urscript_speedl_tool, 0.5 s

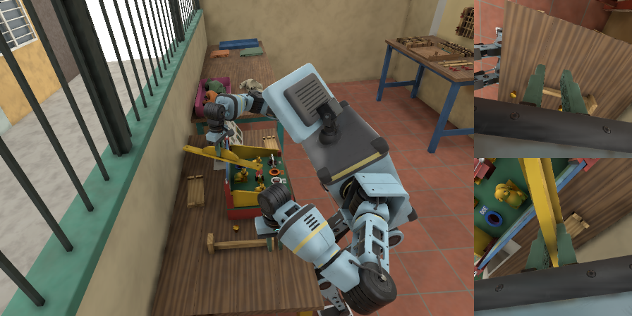R -139 737 1083, -1 100 0, -49 0 -87, 12. L 58 764 575, 1 100 0, -100 1 -10, 22. Base. Camera 1065, -5 58 81, 100 8 0

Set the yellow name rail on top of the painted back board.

speedl(in_tool([0.000, 0.000, 0.000, 0.00, 0.00, 0.00]), a=5) # right
rq_move(255) # right
speedl(in_tool([0.000, 0.000, 0.000, 0.00, 0.00, 0.00]), a=5) # left
rq_move(203) # left
set_base([0.019, -0.001, -0.139])
